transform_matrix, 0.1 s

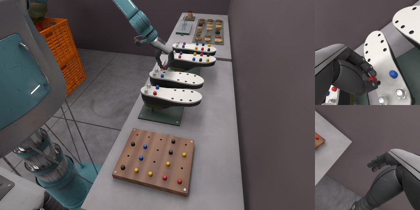R 407 -197 240, 0 0 -100, 100 0 0, 96, tips 15 -12 123, 21 106 124, 4 106 125. L 393 499 140, 0 0 -100, -96 -29 0, 7, tips 15 -35 124, 25 -57 126, 7 -57 125. Base. Camera 627 -218 586, -26 68 -68, 94 34 -1
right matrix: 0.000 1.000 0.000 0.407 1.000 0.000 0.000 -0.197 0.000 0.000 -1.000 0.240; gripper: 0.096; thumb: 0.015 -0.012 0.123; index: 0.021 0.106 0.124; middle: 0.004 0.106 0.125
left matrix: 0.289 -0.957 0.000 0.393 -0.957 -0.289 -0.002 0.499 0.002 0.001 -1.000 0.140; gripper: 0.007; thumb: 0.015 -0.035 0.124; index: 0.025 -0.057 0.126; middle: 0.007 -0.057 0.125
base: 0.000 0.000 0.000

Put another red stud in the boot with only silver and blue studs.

right matrix: 0.000 1.000 0.000 0.407 1.000 0.000 0.000 -0.196 0.000 0.000 -1.000 0.240
left matrix: 0.289 -0.957 0.001 0.394 -0.957 -0.289 -0.002 0.499 0.002 0.000 -1.000 0.138; gripper: 0.000; thumb: 0.016 -0.042 0.122; index: 0.023 -0.052 0.124; middle: 0.006 -0.055 0.124
